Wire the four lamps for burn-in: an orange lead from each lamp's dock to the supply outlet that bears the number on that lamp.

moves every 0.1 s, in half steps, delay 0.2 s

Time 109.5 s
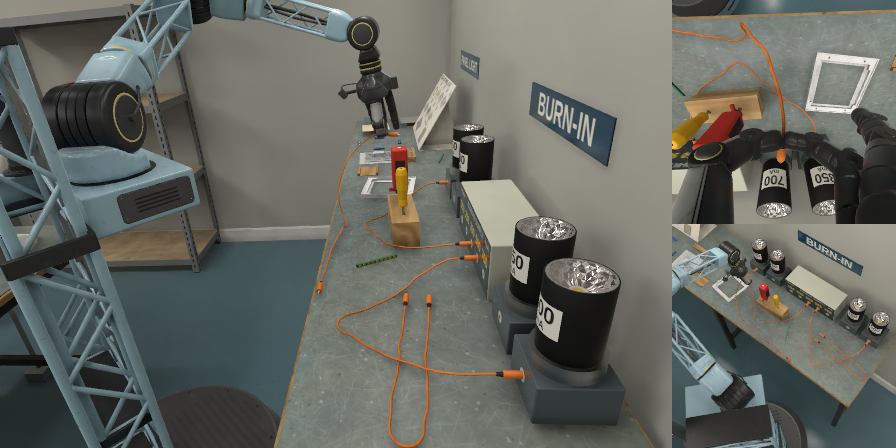C525 R528580561515599501516496599000t500487658i530594676m500508661r470595676e406477565

R558572510504488498500
R560578489
R561582473
R559582465503500499500
R556578458
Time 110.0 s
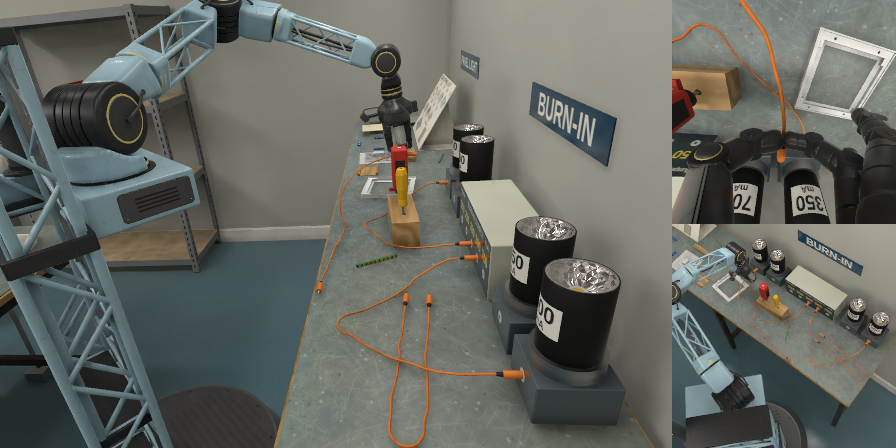C525 R543599566515599504504496600000t500487658i530594676m500508661r470595676e422490566

R550570449
R544562445
R536552445
R525542452
R517532463
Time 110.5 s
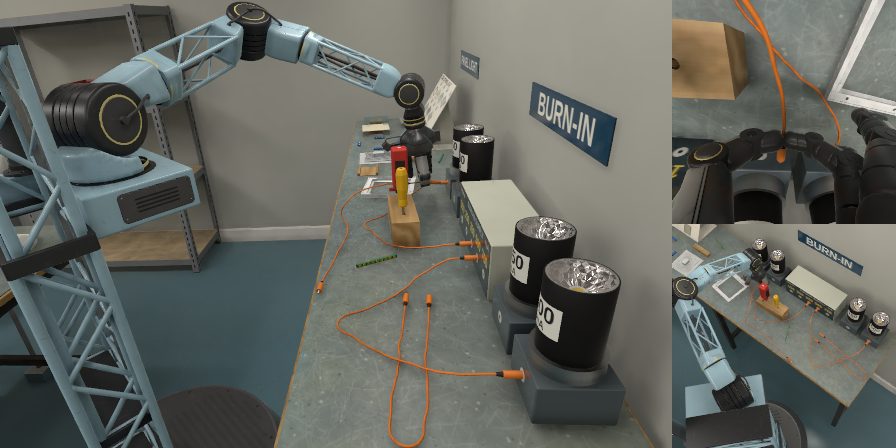C525 R557618554514599505504495600000t500487658i530594676m500508661r470595676e440502562

R510522478t500505497m500490495
R504512491t500504498m500493496r500499500
R501504496t500503498i500503499m500494497r500502499
Ri500505498r500505498
Ri500506498r500506497
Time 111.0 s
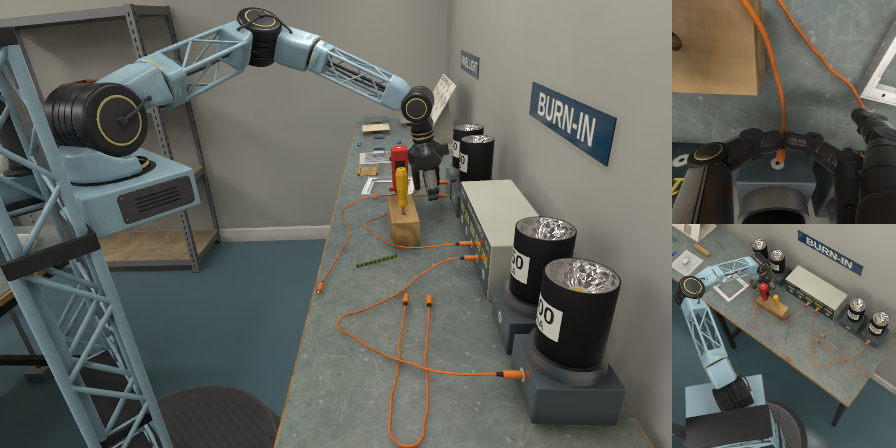C525 R560625548515599505504494600000t500487658i530594676m500508661r470594676e446506559

Ri500505498r500505498
R501500498
R507504497i500502499r500502499
R513510494
R513510494r500501499
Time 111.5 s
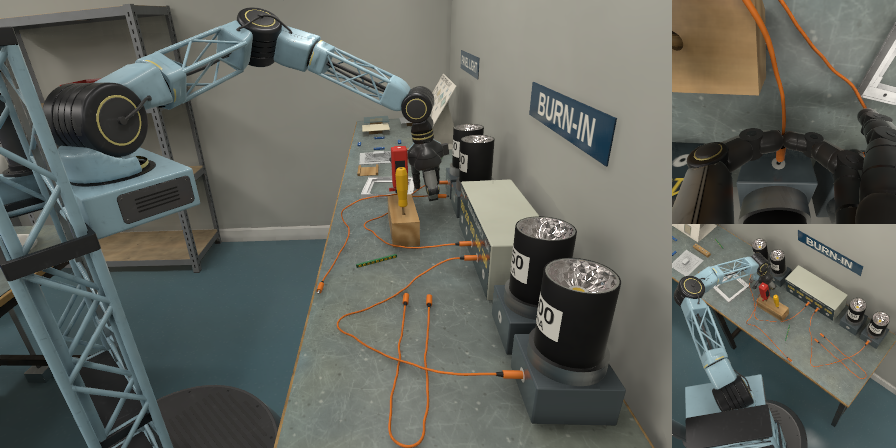C525 R560625547515599505504494600000t500487658i530601673m500508661r470601673e447507559

R510506499
R508504503
R507504500
R507502497
R506500499
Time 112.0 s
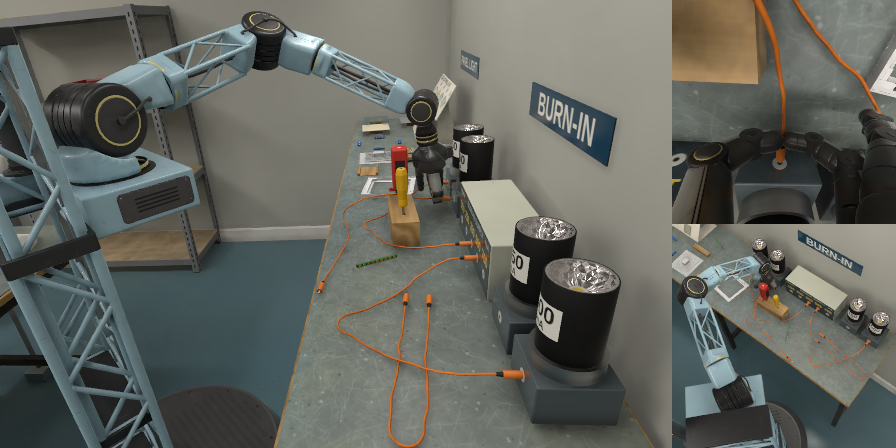C525 R563627547515599505504494600000t500487658i530602673m500508661r470602672e449509558

R503500499
hold
hold
hold
R503500499500494500500
R504502501500490500500
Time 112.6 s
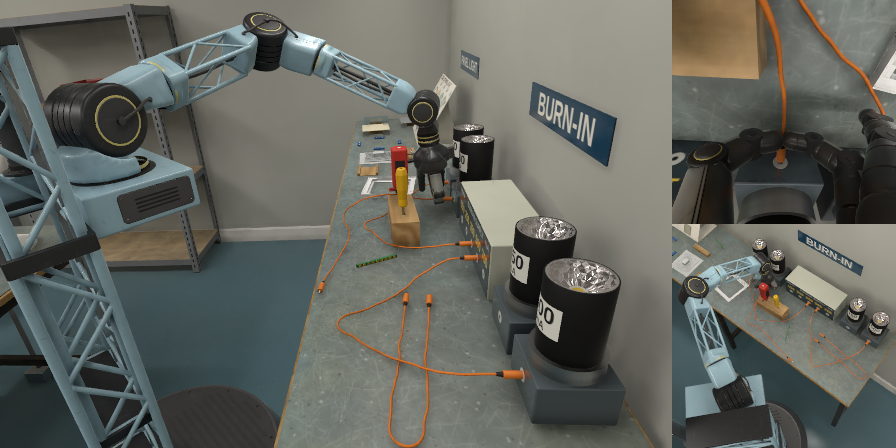C525 R564627547515599505504494600000t500487658i530602673m500508661r470602672e450509558

R506502502500492500500t500504498i500499500m500493496r500499501
R509500501500494500500i500497501r500497502
R510500499t500505497i500496502m500492495r500496502
R513500499m500491495r500496502
R513500499t500506496m500490494
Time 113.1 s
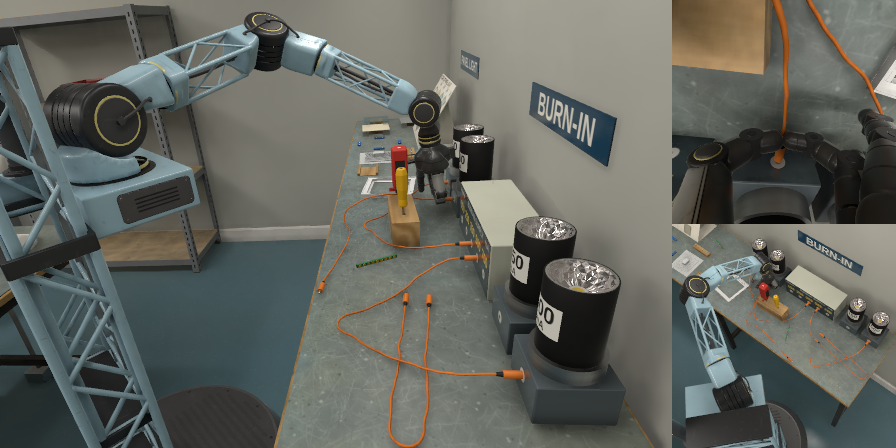C525 R565627547514599506498495600000t500487658i530600673m500508661r470602673e451509557

R516500498i500498501r500498501
R515500495t500507496m500489494r500498501
R514498497i500498501r500497501
Ri500498501
hold
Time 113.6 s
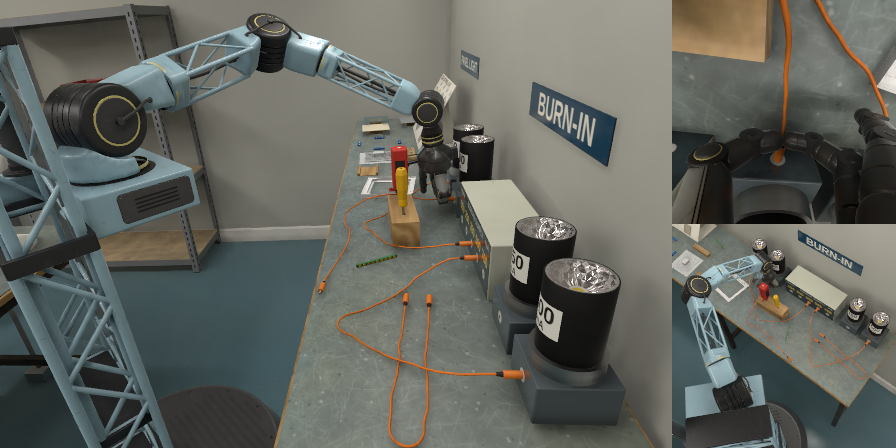C525 R566628547514599506498495600000t500487658i530597675m500508661r470597675e453510556

hold
R507498500
R503498499
R499500502
R496500502i500499500
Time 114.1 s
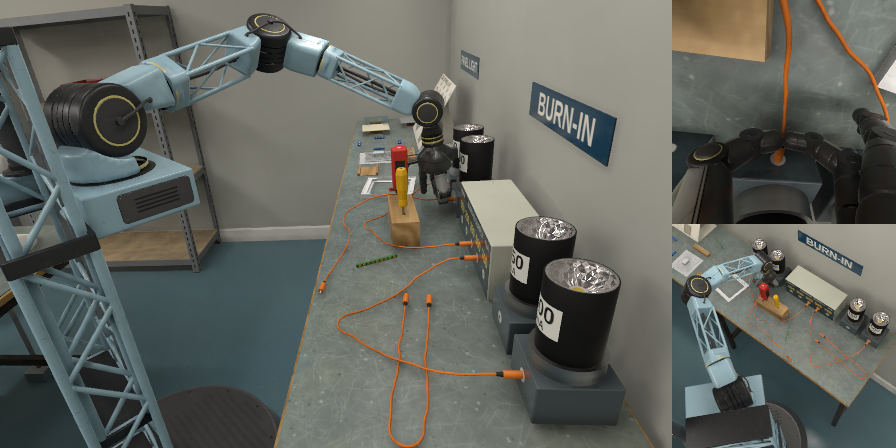C525 R566628547514599506498494600000t500487658i530596676m500508661r470595676e453510556

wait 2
Rt500505497m500492495r500499501
Rt500503498i500501500m500494497r500501500
Ri500504498r500504499
Ri500505498r500505497
Rt500504498i500505498r500505497
R499500502i500504498
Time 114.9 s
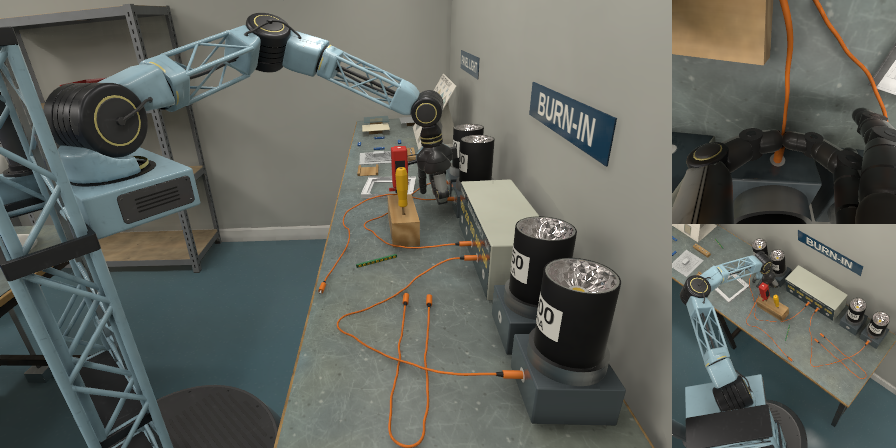C525 R566628547515599506498494600000t500487659i530596676m500508661r470596676e452510557

Rr500503499
Ri500502499
hold
hold
hold
